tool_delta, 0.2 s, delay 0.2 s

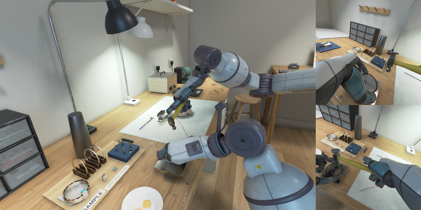R 117 314 621, 18 93 -33, -87 30 38, 0, tips 83 118 98, 32 59 91, 7 57 83. L 33 370 461, -23 71 67, 95 0 32, 45, tips 20 -13 153, 21 -102 154, 8 -55 83. Base. Camera 426, -2 38 93, 100 6 0

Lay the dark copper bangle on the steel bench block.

R500500500500500500500t500499501i500500495m500501495 L492500506500500500485t501495500i500505500m500500500 B500500500
